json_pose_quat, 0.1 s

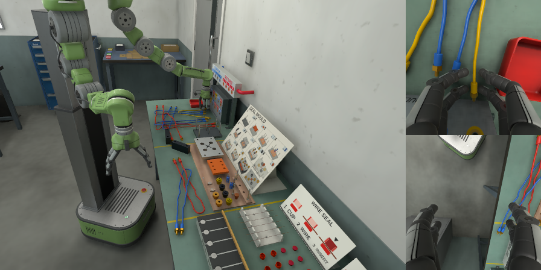R 405 -419 187, 0 0 -100, 82 57 0, 126, tips 18 -74 147, 18 74 147, -18 74 147, -18 -74 147. L 477 529 16, -3 -2 -100, -56 83 0, 17, tips 19 17 147, 18 -16 146, -18 -16 147, -18 17 147. Base. Camera 801 -1021 756, -17 83 -52, 97 24 6
{"right": {"position": [0.405, -0.419, 0.187], "rotation": [0.000, 0.463, 0.886, -0.001], "gripper": 0.126, "thumb": [0.018, -0.074, 0.147], "index": [0.018, 0.074, 0.147], "middle": [-0.018, 0.074, 0.147], "ring": [-0.018, -0.074, 0.147]}, "left": {"position": [0.477, 0.529, 0.016], "rotation": [0.016, 0.291, -0.956, 0.004], "gripper": 0.017, "thumb": [0.019, 0.017, 0.147], "index": [0.018, -0.016, 0.146], "middle": [-0.018, -0.016, 0.147], "ring": [-0.018, 0.017, 0.147]}, "base": [0.000, 0.000, 0.000]}

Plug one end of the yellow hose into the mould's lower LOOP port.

{"right": {"position": [0.406, -0.419, 0.187]}, "left": {"position": [0.477, 0.529, 0.009], "rotation": [0.016, 0.291, -0.957, 0.007], "gripper": 0.018, "index": [0.018, -0.017, 0.146], "middle": [-0.018, -0.017, 0.147]}}
